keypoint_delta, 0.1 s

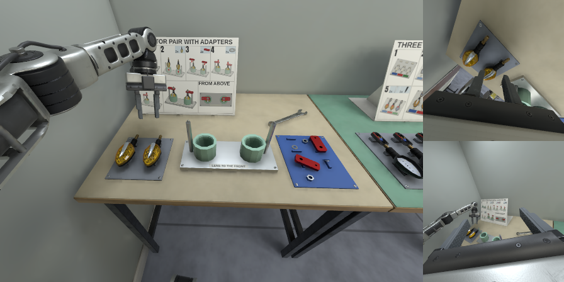R 354 -31 176, -57 7 82, 82 5 57, 110. L -201 306 438, -3 89 -45, 87 25 43, 39. Base. Head 8 44. Camera 422, 0 70 72, 100 0 0

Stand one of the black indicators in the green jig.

R500500500 L480511495476494478467491507 B500500500 E499500
